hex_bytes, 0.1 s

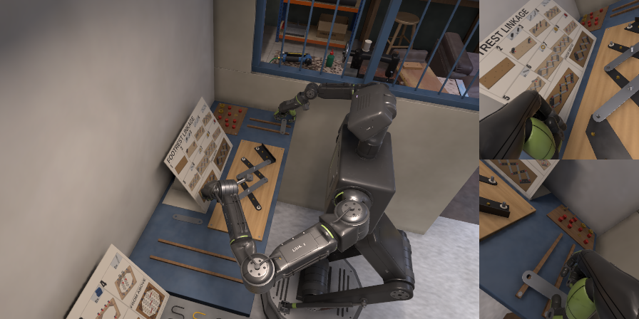R 277 1108 1372, 0 100 0, -99 0 17, 19, tips 16 23 106, 17 71 108, 7 44 74, -10 41 66, -22 39 60. L -40 1053 806, 5 100 4, 55 0 -84, 0, tips 21 -44 81, 18 -48 125, 6 -44 75, -10 -40 66, -22 -38 60. Base. Camera 1950, 3 71 70, 100 -4 0

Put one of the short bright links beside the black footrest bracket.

800800800800800800CCF8008008008008008008008008008008008008008008006CD7FD7F47FE7EB79EFFF800800800800800800800800800800800800800800800800800800
